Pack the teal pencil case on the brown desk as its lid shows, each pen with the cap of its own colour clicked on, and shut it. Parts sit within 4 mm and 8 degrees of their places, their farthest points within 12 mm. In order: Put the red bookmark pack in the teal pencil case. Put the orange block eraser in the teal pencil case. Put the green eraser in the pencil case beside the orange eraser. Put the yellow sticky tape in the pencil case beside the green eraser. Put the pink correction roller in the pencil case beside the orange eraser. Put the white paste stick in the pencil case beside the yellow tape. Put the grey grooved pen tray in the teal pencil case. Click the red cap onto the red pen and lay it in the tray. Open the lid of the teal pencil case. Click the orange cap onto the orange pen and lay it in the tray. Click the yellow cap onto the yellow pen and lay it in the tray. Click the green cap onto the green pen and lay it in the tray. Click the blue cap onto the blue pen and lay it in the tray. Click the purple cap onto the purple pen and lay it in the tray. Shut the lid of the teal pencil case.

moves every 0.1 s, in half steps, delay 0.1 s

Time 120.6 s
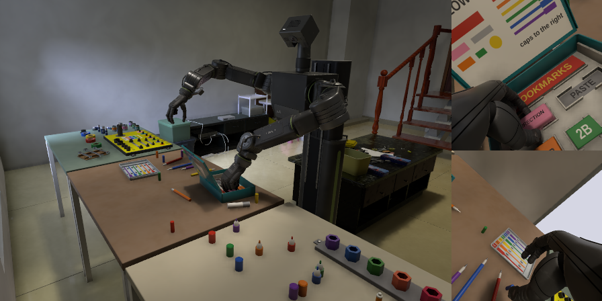C518 R446578592500600500418500442044t513511604i520567605m505568605r491534555l482533550e492525676 L507627513510597523587480546014t512479604i513442605m505463553r492465547l482465543e581545479

Lt500501500
Li500498500
hold
L501490502
L500474500
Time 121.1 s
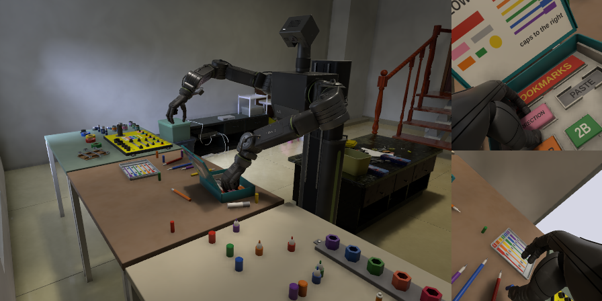C518 R446578592500600500418500442044t513511604i520567605m505568605r491534555l482533550e492525676 L508627514510597523587480546016t512480604i513441605m505463553r492465547l482465543e581545479

L500454500500502500500
L500438500500504500500t500501500m500501504r500502502l500500501
L500434500498516501500m500500505r500501505l501501505
L502440499497538503500t500502500m500500505l500501504e516462497
L502452493494558505500m500500505r500500503l500501502e519466497
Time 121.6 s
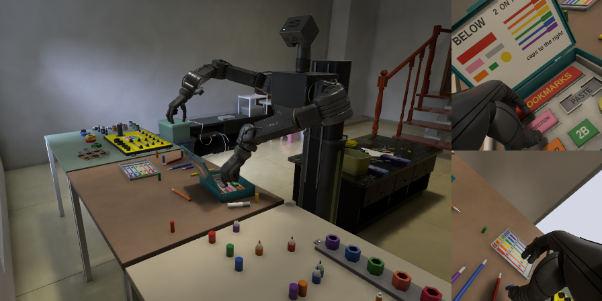C518 R446578592500600500418500442044t513511604i520567605m505568605r491534555l482533550e492525676 L507616513512597521591481536017t512481604i513440605m505463558r492466552l482467547e584540478

L502462487492574507500m500500504r500500502l500500501
L506472479491582508500l500500501
L508480472492586509500r500500502
L510488465494588511500m500500501l500500501
L512496458494588511500r500500502l501500501
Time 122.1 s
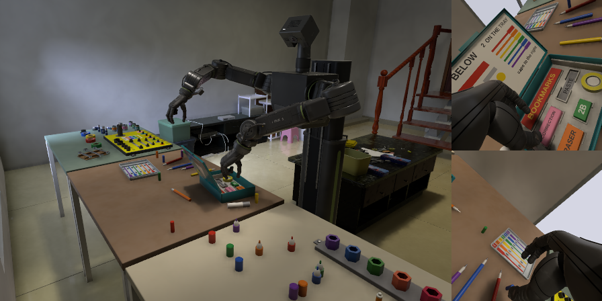C518 R446578592500600500418500442044t513511604i520567605m505568605r491534555l482533550e492526676 L508612509515598510598486489018t512482604i513440605m506464562r492466554l481467548e589537477

L512504456495588512500
L514510451496588514500l500500501
L515512450499590514500l500500501
L517514449500590513500
L517514449502590514500
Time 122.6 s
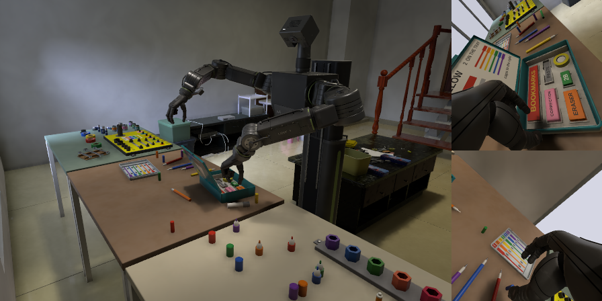C518 R446578592500600500418500442044t513511604i520567605m505568605r491534555l482533550e492525676 L511614499510599500576492436018t512482604i513440605m506464562r492466556l482467550e592543476

L515514450503588513500e467530507
L515512453503584513500
L513508457505578512500
L510504465503564510500
L508502475504550507500
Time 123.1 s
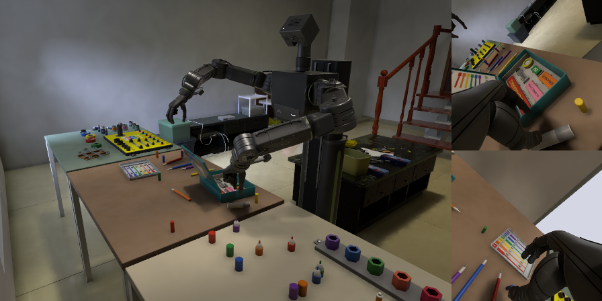C518 R446578592500600500418500442044t513511604i520567605m505568605r491534555l482533550e492525676 L513616489501600500529499404018t512482604i513440605m506464562r492466556l482467550e586549478

L505500485501534504500
hold
L503498497
hold
hold
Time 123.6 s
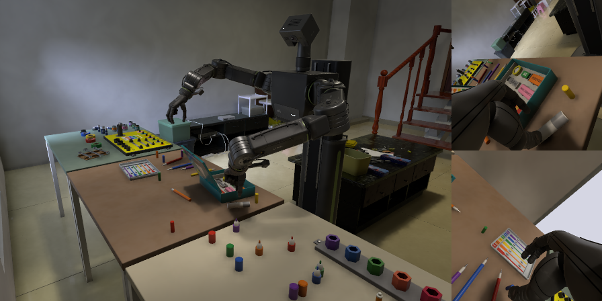C518 R446578592500600500418500442044t513511604i520567605m505568605r491534555l482533550e492525676 L513616487500600500518500402018t512482604i513440605m506464562r492466556l482467550e584550478

hold
L503514500
L503530500
L503550500
L503560500
L501556502500500500500e481526509
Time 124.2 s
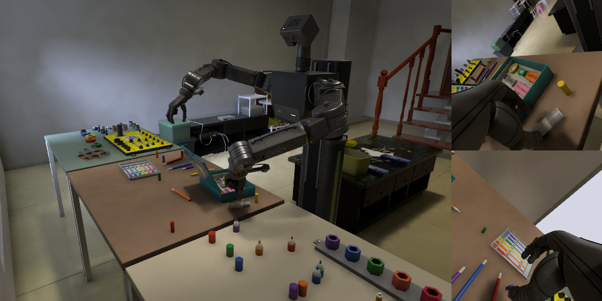C518 R446578592500600500418500442044t513511604i520567605m505568605r491534555l482533550e492525676 L514622487500600500518500402018t512482604i513440605m506464562r492466556l482467550e582553479

L501546502e481518509
L503528503
hold
hold
hold
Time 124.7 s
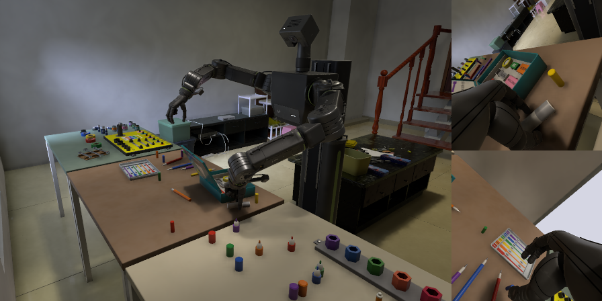C518 R446578592500600500418500442044t513511604i520567605m505568605r491534555l482533550e492525676 L514629487500600500518500402018t512482604i513440605m506464562r492466556l482467550e580555480

hold
Lt500497500i500502500
Lt500492500i500507500
Lt500495500i500506500
Lt501495499i501505499m500500499r500500499
Lt500499500i500501500m499500500r500501500
Lt500497500i500504500
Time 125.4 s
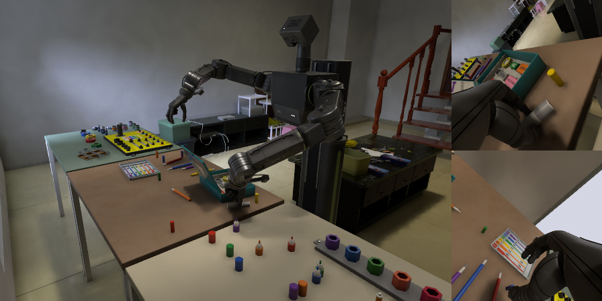C518 R446578592500600500418500442044t513511604i520567605m505568605r491534555l482533550e492525676 L514629487500600500518500402008t513476604i513446605m506464562r492466555l482467550e580555480

Lt500499500i500501500r500500501
Lt501494498i501506498m500500499r500499499l500500499
Lt501490497i501510497m501500497r500500497l500500498
Lt501490497i501510497l501500498
L501496502t501490497m500500497r500500498l501500498
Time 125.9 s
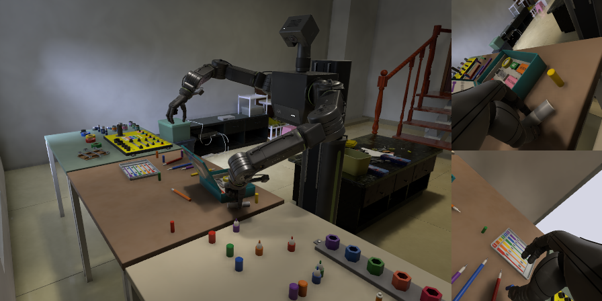C518 R446578592500600500418500442044t513511604i520567605m505568605r491534555l482533550e492525676 L514629487500600500518500402006t513474604i513448605m505464560r492466554l482467548e580555480

L501480502i502510497m500500497r500500498l501499498
L501460502500498500500r500500498l500500498
L501438502500488500500m500500497r500500498l500500498
L501422504500472497500
L494412518500450497500m500500498r500500498l500500498
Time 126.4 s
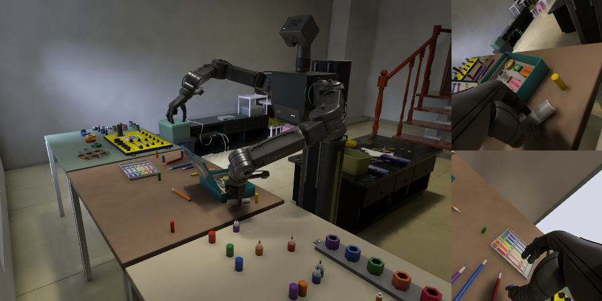C518 R446578592500600500418500442044t513511604i520567605m505568605r491534555l482533550e492525676 L514623487500600500521500402006t513474604i514448605m505464556r492467551l482466545e584551479

L489408536502430496500e558450482
L480416559503416497500m500499498r500499498l500499498
L474428580505410496500
L469448598505406496500
L465464612506406498500
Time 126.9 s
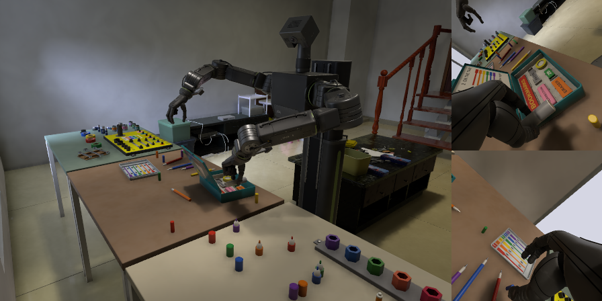C518 R446578592500600500418500442044t513511604i520567605m505568605r491534555l482533550e492526676 L510607496503600501564499423006t513474604i514448605m505463553r492466548l482465543e594542476

L461478618507406499500r500499499
L464490621507410502500
L466502619507410502500e436480515
L466514617507408502500e419506520
L465524607508406503500e403532528
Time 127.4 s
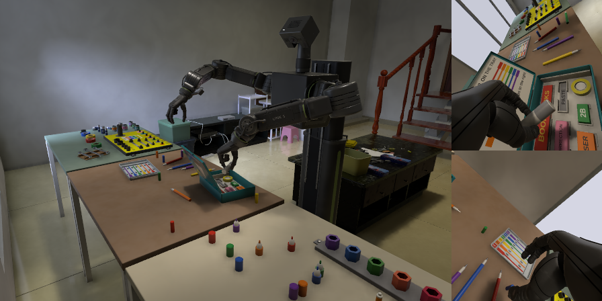C518 R446578592500600500418500442044t513511604i520567605m505568605r491534555l482533550e492526676 L503605518504600504597497474006t513474604i514448605m505463553r492465547l482465543e585536478

L465532594508404506500r499499499e397548533
L472536572507408508500e404550535
L481540551505416509500e415544542
L489542528504436507500e437536534
L496540514502458506500
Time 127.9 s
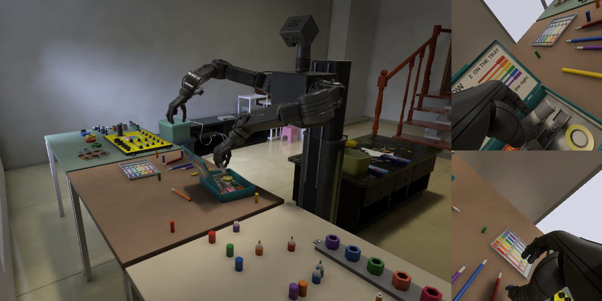C518 R446578592500600500418500442044t513511604i520567605m505568605r491534555l482533550e492525676 L497612534498600509594499533006t513474604i514448605m505463553r491464547l482465543e568544485

L501530504501476502500
L503518500
L503508500500496500500
hold
hold
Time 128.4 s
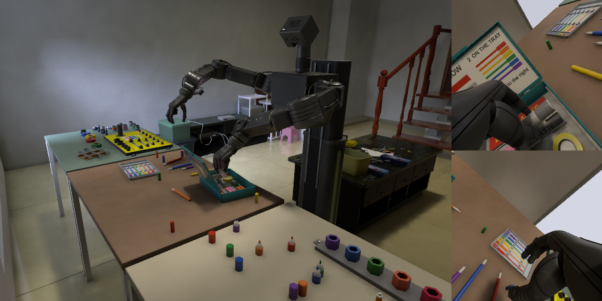C518 R446578592500600500418500442044t513511604i520567605m505568605r491534555l482533550e492525676 L497617535495599509589500546006t513474604i514448605m505463553r491464547l482465543e565547486

L502498499
hold
L500508497500498500500
L500522497499494498500
L500536497
L500544497
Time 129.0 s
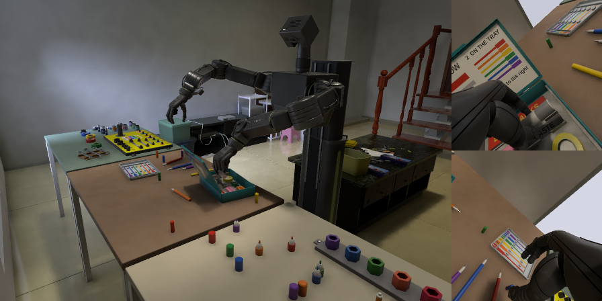C518 R446578592500600500418500442044t513511604i520567605m505568605r491534555l482533550e492525676 L497620535496600508588500548006t513474604i514448605m505463553r491464547l482465543e564549487

L502540499
L503532500
L503522500
hold
L503506497
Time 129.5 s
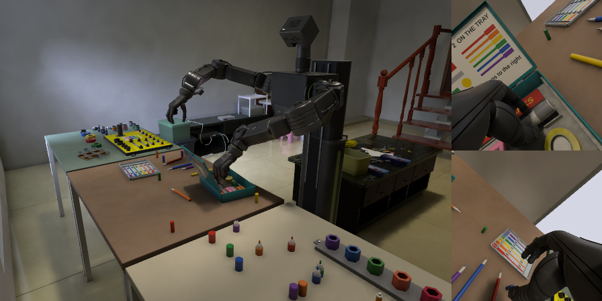C518 R446578592500600500418500442044t513511604i520567605m505568605r491534555l482533550e492525676 L497626534496600508587500549006t513474604i514448605m505463553r491464547l482465543e564553488

L505500496e498496501
L503504497490498495500e484490509
L501510502482500492500
L500510503481500490500
L500508503486500493500
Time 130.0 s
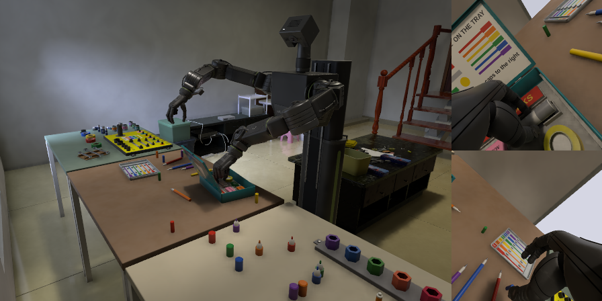C518 R446578592500600500418500442044t513511604i520567605m505568605r491534555l482533550e492525676 L497627534499600502587500549006t513474604i514448605m505463553r491464547l482465543e561552490

hold
hold
hold
hold
hold
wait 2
